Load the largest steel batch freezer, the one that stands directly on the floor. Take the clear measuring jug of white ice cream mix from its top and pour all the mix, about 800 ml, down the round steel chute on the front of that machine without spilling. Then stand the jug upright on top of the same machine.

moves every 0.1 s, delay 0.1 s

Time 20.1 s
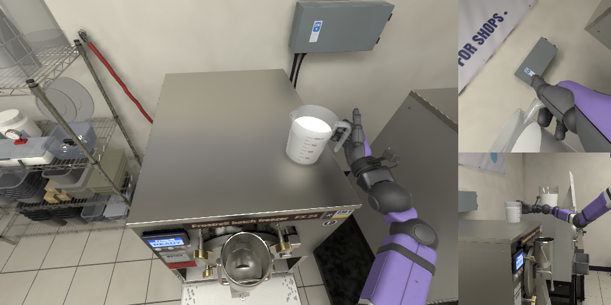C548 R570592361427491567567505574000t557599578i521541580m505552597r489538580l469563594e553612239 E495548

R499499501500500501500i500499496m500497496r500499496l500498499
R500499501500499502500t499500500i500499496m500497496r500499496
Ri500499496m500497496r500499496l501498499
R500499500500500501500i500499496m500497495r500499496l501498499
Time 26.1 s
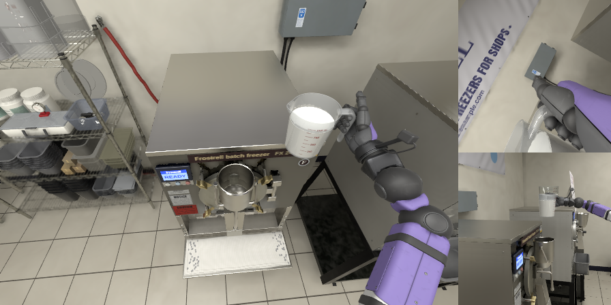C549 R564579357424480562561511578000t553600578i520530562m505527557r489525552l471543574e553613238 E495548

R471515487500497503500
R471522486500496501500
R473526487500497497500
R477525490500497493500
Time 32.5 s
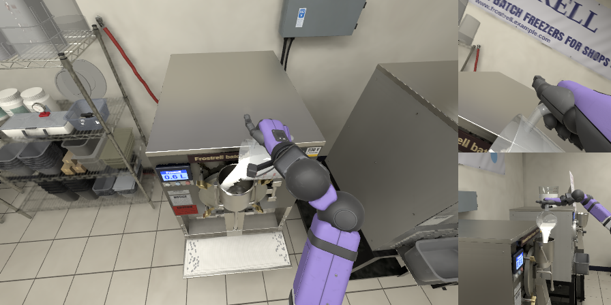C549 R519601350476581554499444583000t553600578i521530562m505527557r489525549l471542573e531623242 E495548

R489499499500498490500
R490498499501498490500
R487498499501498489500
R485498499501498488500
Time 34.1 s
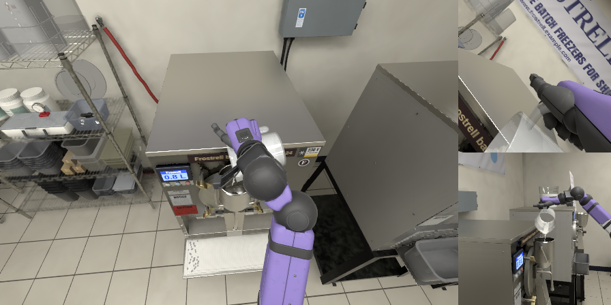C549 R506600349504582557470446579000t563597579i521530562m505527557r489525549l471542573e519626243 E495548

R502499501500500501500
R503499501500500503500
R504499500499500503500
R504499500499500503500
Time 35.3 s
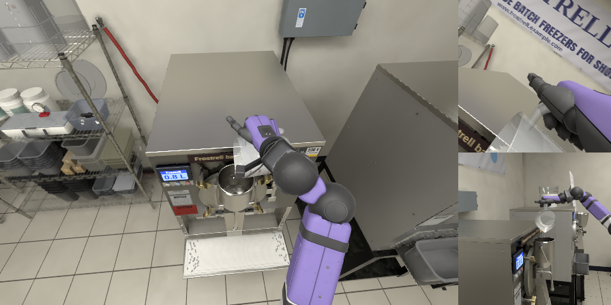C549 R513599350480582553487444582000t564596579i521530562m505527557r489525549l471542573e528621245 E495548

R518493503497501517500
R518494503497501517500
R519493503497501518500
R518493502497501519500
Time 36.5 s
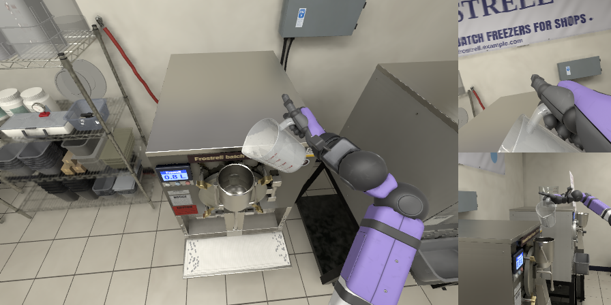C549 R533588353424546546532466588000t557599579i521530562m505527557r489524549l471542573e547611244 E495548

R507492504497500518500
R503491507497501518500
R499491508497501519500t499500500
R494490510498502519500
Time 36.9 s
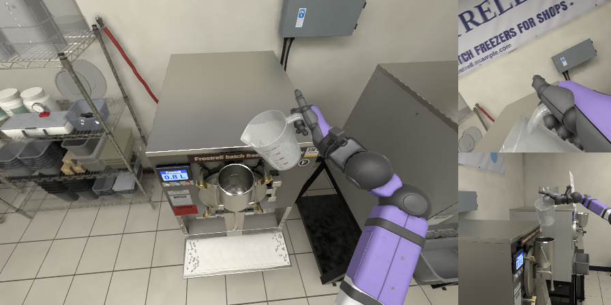C549 R534584355414525544540481589000t555600578i521530562m505527557r489524549l471542573e548610244 E495548

R489490512498503518500
R483489515499504518500
R477487519500505518500
R470487523500506518500
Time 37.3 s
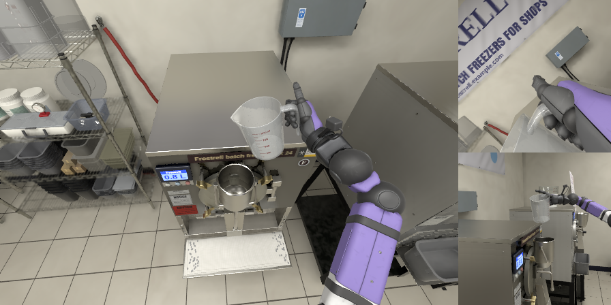C549 R527578362413502549549494587000t554600578i521530562m505527557r489524549l471542573e541613246 E495548

R465486527500506516500
R460487530501506514500
R458488533501506510500
R458491534500506507500
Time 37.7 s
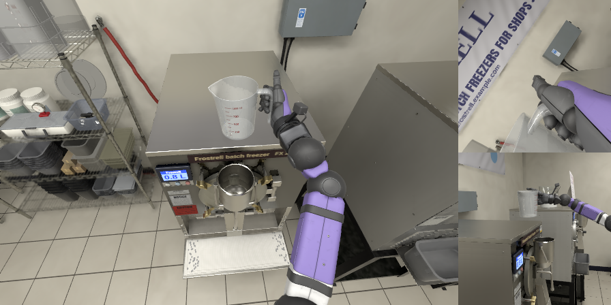C549 R513573373418486555555503584000t554600578i521530562m505527557r489524549l471542573e531614250 E495548

R458493535500505504500
R458498534500504501500
R461504533500504500500
R465512530500504500500
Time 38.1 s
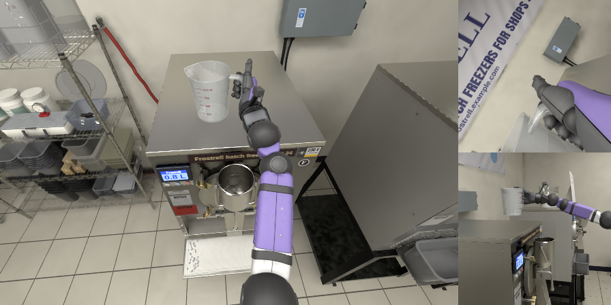C549 R494571390422482560560506580000t554600578i521530562m505527557r489524549l471542573e514606259 E495548

R472521523500504500500
R480526516
R489528509499502500500
R496526505
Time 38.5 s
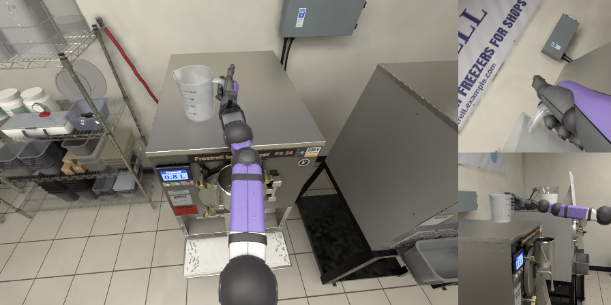C549 R485581398424482563563506577000t554600578i521530562m505527557r489524549l471542573e507601262 E495548

R499522501
R500516501
R500511500
R500507500
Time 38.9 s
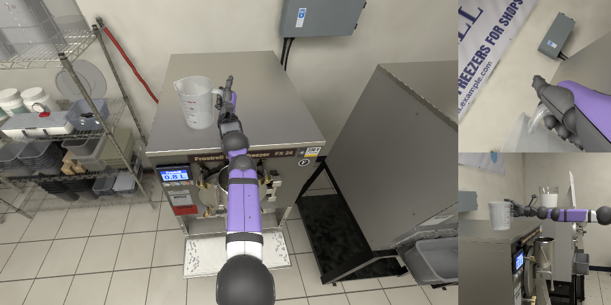C549 R484589398425482563563506577000t554600578i521530562m505527557r489524549l471542573e507602262 E495548

hold
hold
hold
R502500500i501500496m500501496r499501497
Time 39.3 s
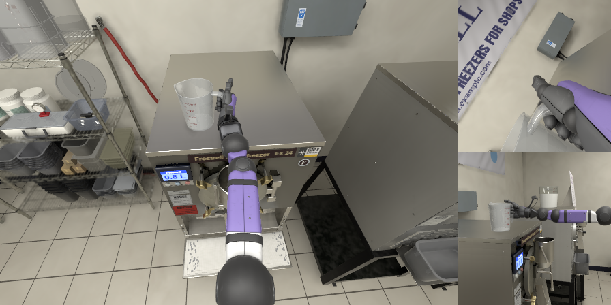C549 R485590398425482563563506577000t554600578i521530562m505527557r489524549l471542573e507602262 E495548

R504500500t502499500i500504513m500503517r500502518l500504507
R505500500t507497501i500524539m500523546r500518546l499516518
R504500499t509496502i502555547m499558557r498549559l497527521
R503500499t508497502i502557533m500556541r497559543l497524514
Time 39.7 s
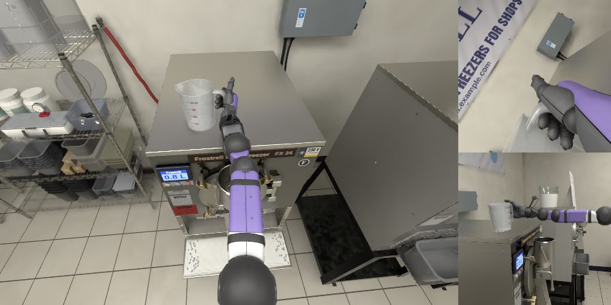C549 R486590398425482563563506577000t558598578i521541588m504536587r490531580l471551585e508602262 E495548

R503501499i502536511m500540516l496519507
R504500499i501514501m499516503r499522503l498511502
R505501499m500510500r500508500
R508501499m500507500
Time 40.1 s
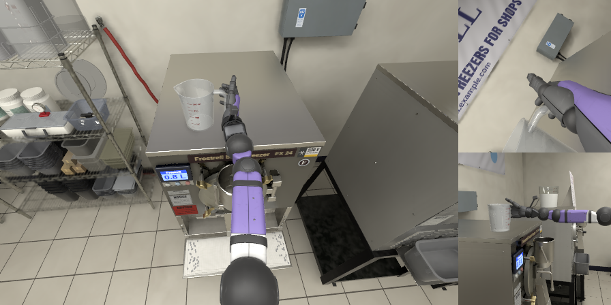C549 R488590397425482563563506577000t565596580i523588610m505588616r487585610l467576596e509603261 E495548

R511500498
R517498497
R522497497
R529494495
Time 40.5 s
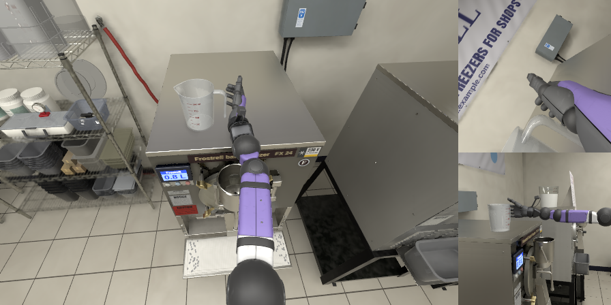C549 R495590396425482563563506577000t564596580i523589610m505593616r487587610l467576596e513604260 E495548

R534493494
R534493494
R531494495
R525495496
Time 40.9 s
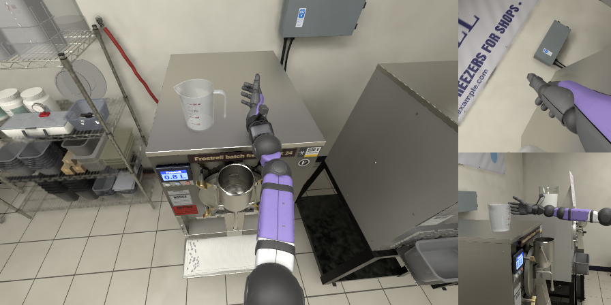C549 R507587394425482563563506577000t564596580i523589610m505593616r487587610l467576596e519604259 E495548

R519496497
R509498498
hold
R499500500
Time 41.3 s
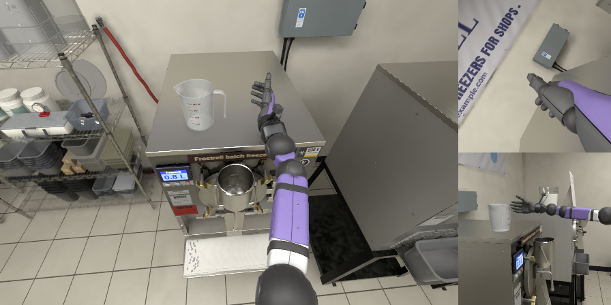C549 R514586393425482563563506577000t564596580i523589610m505593616r487587610l467576596e524603259 E495548

hold
hold
hold
hold
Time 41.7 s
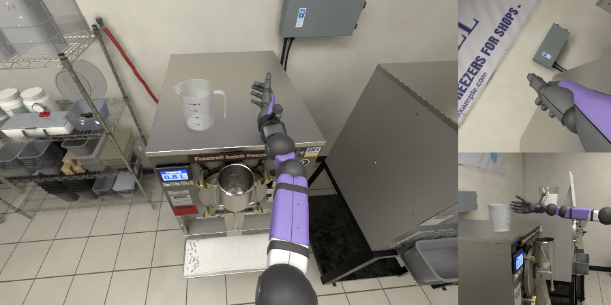C549 R514586393425482563563506577000t564596580i523589610m505593616r487587610l467576596e524603259 E495548

hold
R500500499
hold
hold
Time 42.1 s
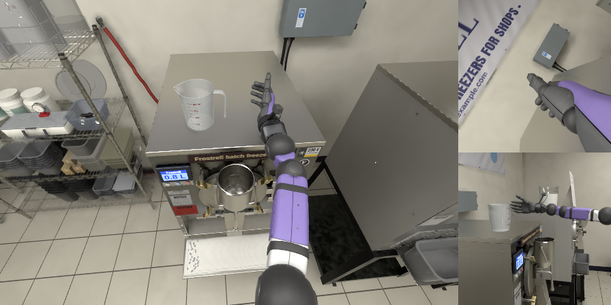C549 R514586393425482563563506577000t564596580i523589610m505593616r487587610l467576596e524604259 E495548

hold
hold
hold
hold
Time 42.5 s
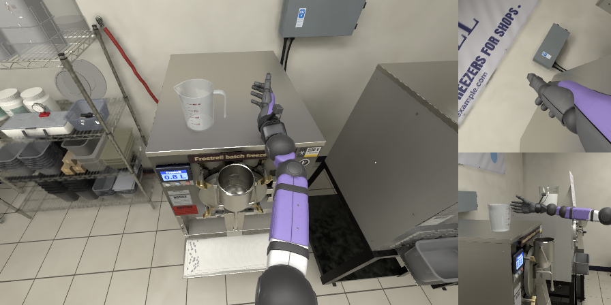C549 R514586392425482563563506577000t564596580i523589610m505593616r487587610l467576596e524604258 E495548

hold
hold
hold
hold
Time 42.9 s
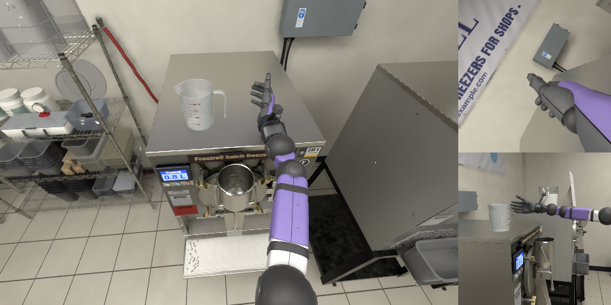C549 R514586392425482563563506577000t564596580i523589610m505593616r487587610l467576596e524604258 E495548

hold
hold
hold
hold
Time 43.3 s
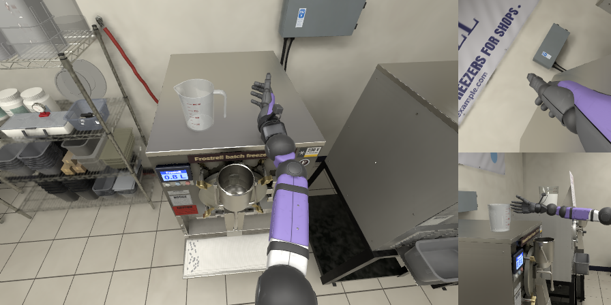C549 R514586392425482563563506577000t564596580i523589610m505593616r487587610l467576596e524604258 E495548

hold
hold
hold
hold
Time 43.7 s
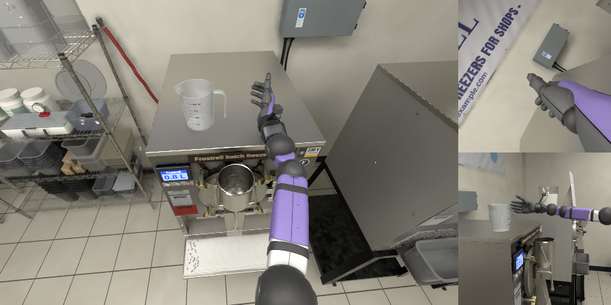C549 R514586392425482563563506577000t564596580i523589610m505593616r487587610l467576596e524604258 E495548

done
